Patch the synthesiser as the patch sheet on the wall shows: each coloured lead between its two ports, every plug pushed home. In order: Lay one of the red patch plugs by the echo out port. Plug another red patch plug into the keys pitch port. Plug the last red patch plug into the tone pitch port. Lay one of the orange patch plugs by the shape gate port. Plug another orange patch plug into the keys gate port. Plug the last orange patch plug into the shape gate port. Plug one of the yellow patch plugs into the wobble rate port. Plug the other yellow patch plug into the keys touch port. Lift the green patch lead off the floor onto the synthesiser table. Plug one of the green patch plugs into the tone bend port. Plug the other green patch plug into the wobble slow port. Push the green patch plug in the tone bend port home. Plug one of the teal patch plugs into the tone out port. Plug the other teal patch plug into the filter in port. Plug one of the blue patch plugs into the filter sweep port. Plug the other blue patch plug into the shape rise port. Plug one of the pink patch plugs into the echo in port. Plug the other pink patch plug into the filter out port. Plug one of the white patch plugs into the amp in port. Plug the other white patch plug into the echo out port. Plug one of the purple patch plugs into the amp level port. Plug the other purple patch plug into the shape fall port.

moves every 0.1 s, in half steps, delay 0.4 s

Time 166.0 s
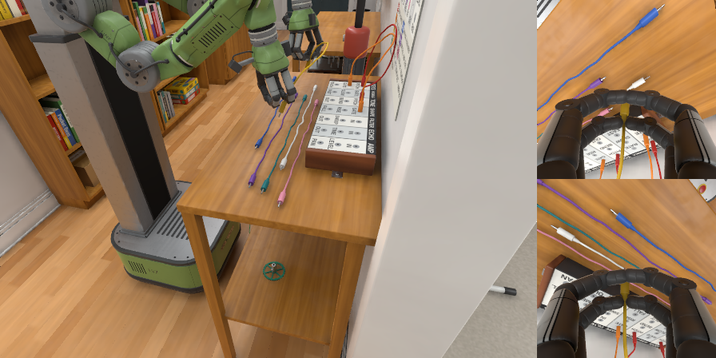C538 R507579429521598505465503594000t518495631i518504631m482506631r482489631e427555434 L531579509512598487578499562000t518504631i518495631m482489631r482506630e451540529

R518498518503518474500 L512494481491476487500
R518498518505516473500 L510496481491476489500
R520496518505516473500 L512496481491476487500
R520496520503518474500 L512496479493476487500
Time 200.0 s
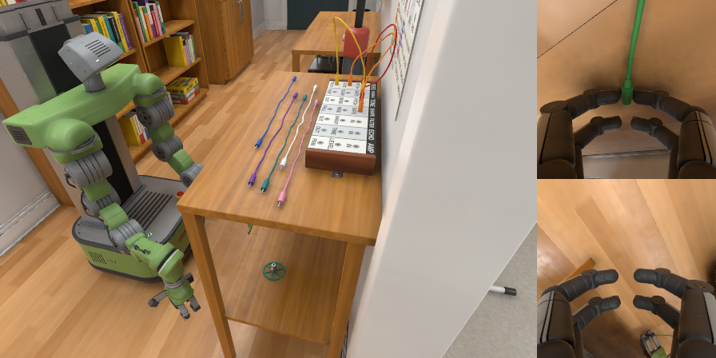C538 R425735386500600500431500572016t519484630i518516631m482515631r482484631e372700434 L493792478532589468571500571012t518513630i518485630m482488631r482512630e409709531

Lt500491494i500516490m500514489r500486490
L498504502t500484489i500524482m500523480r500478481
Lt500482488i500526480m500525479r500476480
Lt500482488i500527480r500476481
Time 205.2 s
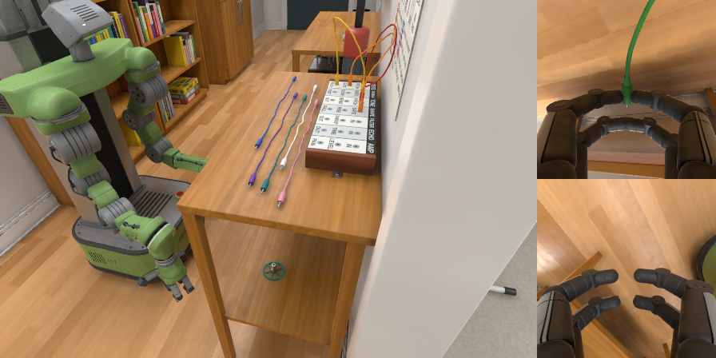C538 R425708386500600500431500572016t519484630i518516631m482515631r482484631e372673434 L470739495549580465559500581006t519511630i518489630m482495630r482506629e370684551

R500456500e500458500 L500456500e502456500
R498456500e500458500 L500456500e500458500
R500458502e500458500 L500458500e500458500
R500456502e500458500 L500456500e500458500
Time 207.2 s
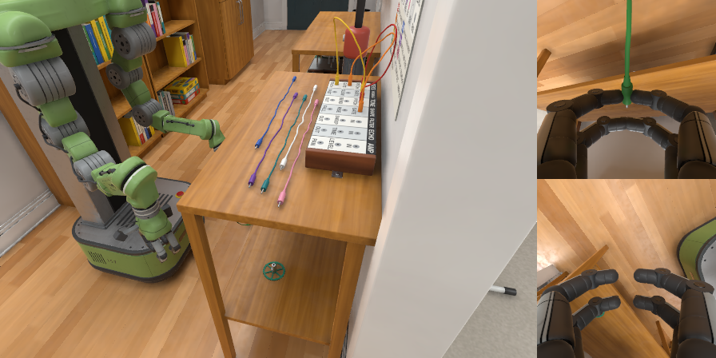C538 R425661386500600500431500572016t519484630i518516631m482515631r482484631e372627434 L470692495549580465559500581006t519511630i518489630m482495630r482506629e370637551

Li501514491
L500496500i501514491
Li502514491
Li502514491
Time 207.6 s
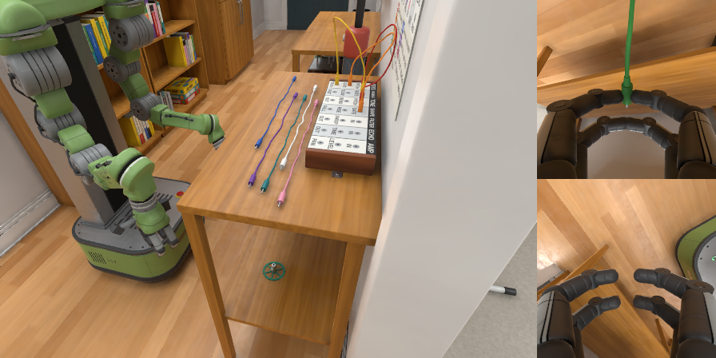C538 R425657386500600500431500572016t519484630i518516631m482515631r482484631e372622434 L470688495549580465559500581006t519511630i518489630m482495630r482506629e370631551

Li502514491
R498496502 Li502514491
R498492502e500496500 L498494502i502514491e502494498
R500486502e500488500 L498486502i502514491e502486498
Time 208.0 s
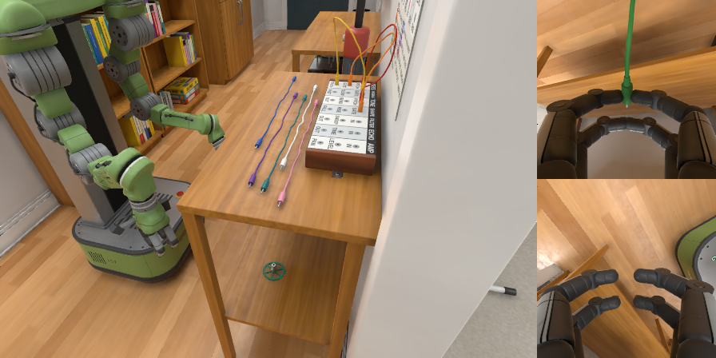C538 R425657386500600500431500572016t519484630i518516631m482515631r482484631e372622434 L470688495549580465559500581006t519511630i518489630m482495630r482506629e370631551

R500476500e500478500 L500478500i502514491e500480500
R498470500e500472500 L500470500i502514491e502474500
R498464500e500466500 L498462500i502514491e500470500
R498456500e502460500 L498456500i502514491e500466500
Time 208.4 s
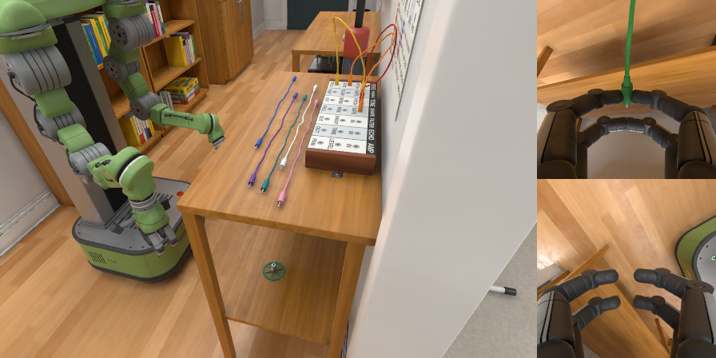C538 R425656386500600500431500572016t519484630i518516631m482515631r482484631e372621434 L470687495549580465559500581006t519511630i518489630m482495630r482506629e370631551

R500456500e502458500 L500456500i502514491e500464500
R500458500e502460500 L500458502i502514491e502462500
R498460502e500462500 L500462502i502514491e502462500
R498460500e500464500 L500462500i502514491e502462500
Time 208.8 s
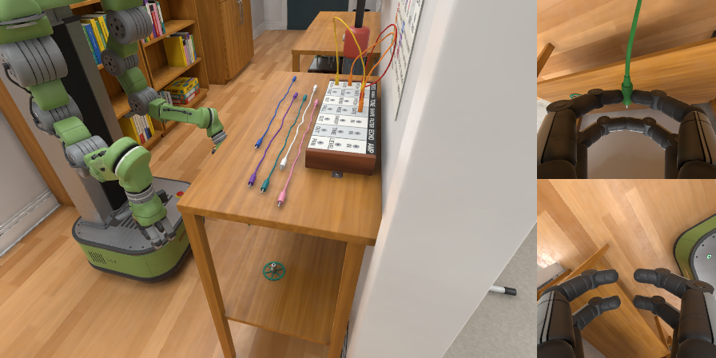C538 R425649386500600500431500572016t519484630i518516631m482515631r482484631e372615434 L470680495549580465559500581006t519511630i518489630m482495630r482506629e370625551

R500460500e500462500 L500460500i502514491e502462500
R500462500e500462500 L498462500i502514491e500462500
R498460502e500462500 L498460500i502514491e500462500
R498460502e500462500 L498460500i502514491e500462500
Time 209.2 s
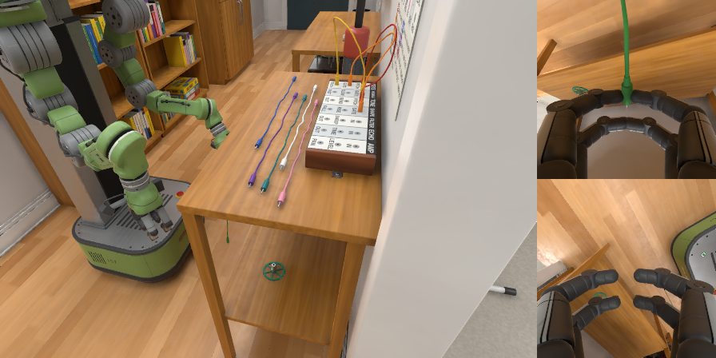C538 R425640386500600500431500572016t519484630i518516631m482515631r482484631e372607434 L470671495549580465559500581006t519511630i518489630m482495630r482506629e370617551

R500460500e500464500 L500460502i502514491e502462500
R500462500e500464500 L500462502i502514491e502462500
R498462500e500462500 L500462500i502514491e500462500
R498462502e500462500 L498462500i502514491e500462500
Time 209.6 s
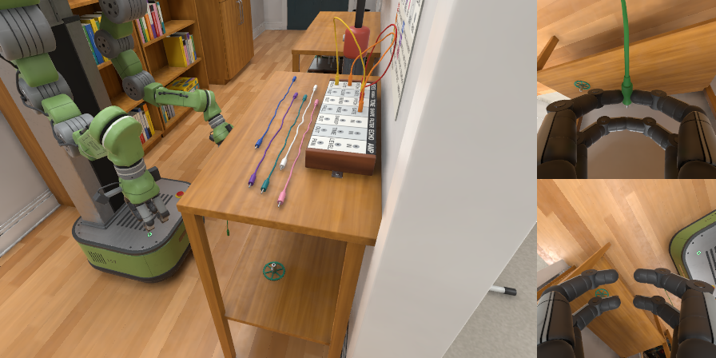C538 R425632386500600500431500572016t519484630i518516631m482515631r482484631e372598434 L470663495549580465559500581006t519511630i518489630m482495630r482506629e370609551

R498460502e500462500 L498462500i502514491e500462500
R498460500e500462500 L498460500i502514491e500462500
R498460500e500462500 L500460502i502514491e500462500
R500460502e500462500 L500460502i502514491e500462500
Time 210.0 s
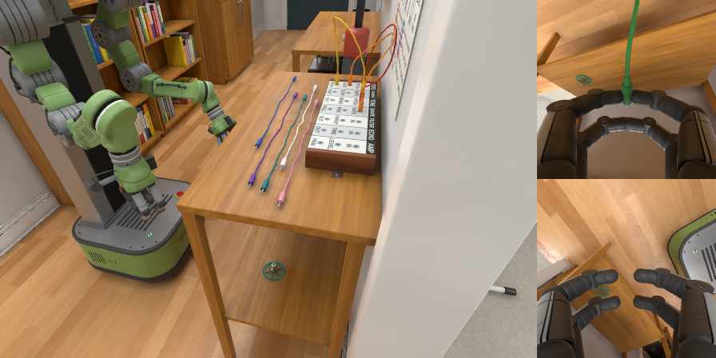C538 R425624386500600500431500572016t519484630i518516631m482515631r482484631e372590434 L470655495549580465559500581006t519511630i518489630m482495630r482506629e370601551

R500460502e500462500 L498460500i502514491e500462500
R498460500e500462500 L498462500i502514491e500462500
R498460500e500462500 L498462502i503514491e502462500
R498462502e500462500 L500462502i503514491e502462500
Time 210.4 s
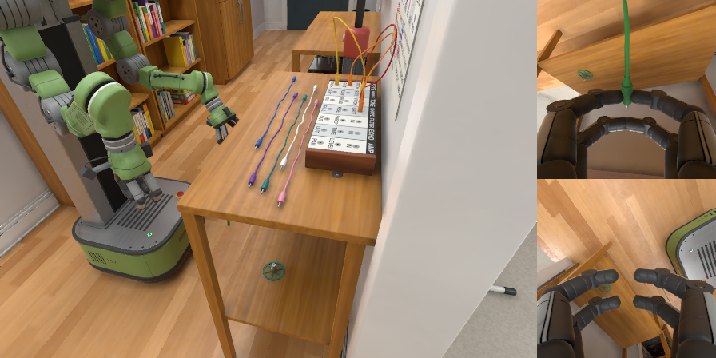C538 R425615386500600500431500572016t519484630i518516631m482515631r482484631e372582434 L470646495549580465559500581006t519511630i518489630m482495630r482506629e370592551

R500462502e500464500 L500462500i503514491e502462500
R500462500e502464500 L498462500i503514491e502464500
R498462500e500464500 L498462500i503514491e500464500
R498462502e500464500 L498462502i503514491e500464500
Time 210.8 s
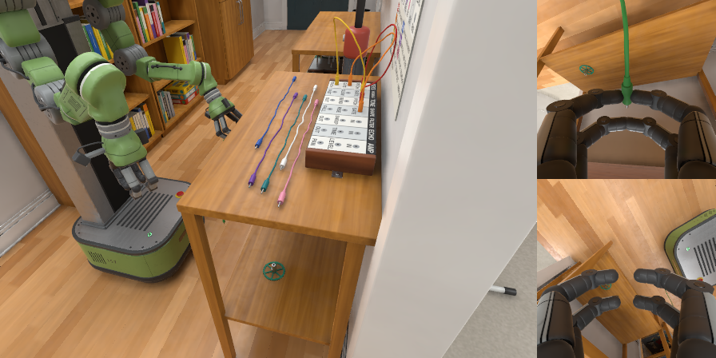C538 R425607386500600500431500572016t519484630i518516631m482515631r482484631e372573434 L470638495549580465559500581006t519511630i518489630m482495630r482506629e370584551

R498462502e500464500 L498464502t499492496i503514491e500464500
R498462500e500464500 L498464500i503514491e502464500
R498462500e500464500 L500464500i503514491e502464500
R500464500e500466500 L500462500i503514490e502464500
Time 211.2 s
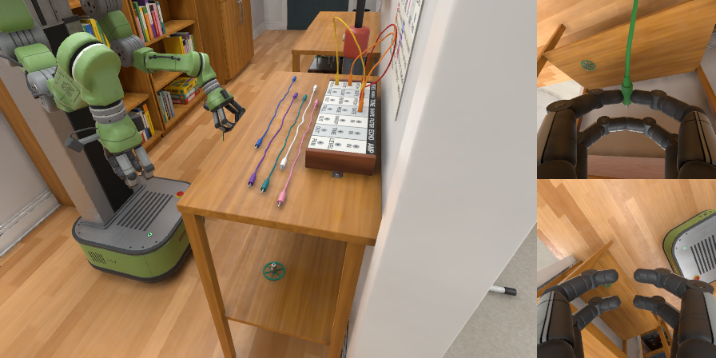C538 R425599386500600500431500572016t519484630i518516631m482515631r482484631e372565434 L470630495549580465559500581006t519511630i518489630m482495630r482506629e370576551

R500464502e500466500 L498462502i503514490e500464500
R498464502e500466500 L498464502i503514490e500466500
R498464502e500466500 L498466502i503514491e502466500
R498464500e500464500 L498464500i503514491e502466500
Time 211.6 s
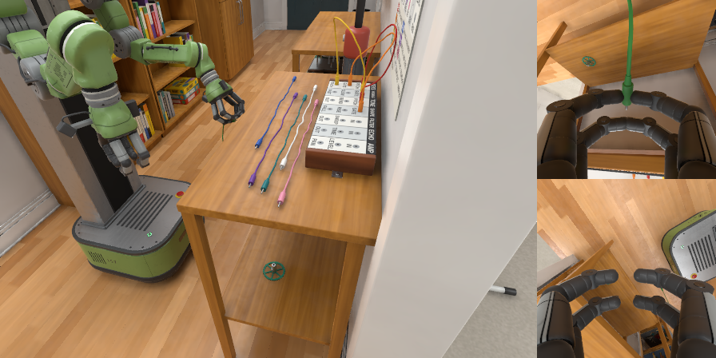C538 R425591386500600500431500572016t519484630i518516631m482515631r482484631e372558434 L470622495549580465559500581006t518511631i518489631m482495630r482506629e370568551

R498466500e500468500 L498466500i503514491e502466500
R498472500e500474500 L500472500i503514491e502468500
R498480502e498478502 L500482502i503514491e502472498
R498490502e498488502 L498490502i502514491e502484498
